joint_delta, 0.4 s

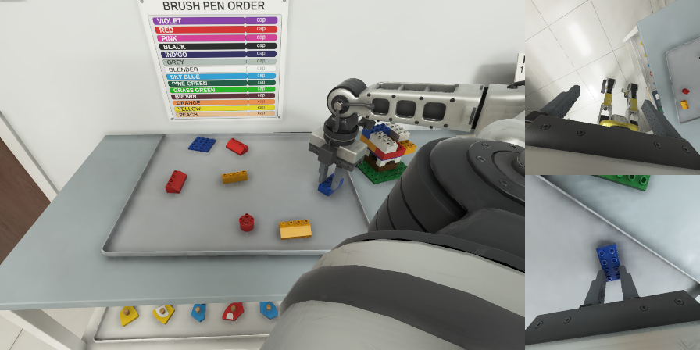R joints 97 112 -109 110 -97 79 97, 238 -531 35, 0 0 -100, -99 14 0, 25. L joints 152 31 -121 93 -40 97 -130, 375 153 386, 0 0 -100, 0 -100 0, 110. Torso joints 345. Base. Head -53 41. Camera 91 -68 447, 46 -61 -65, -80 -60 0

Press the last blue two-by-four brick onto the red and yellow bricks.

R502514572511523571506488 E500500
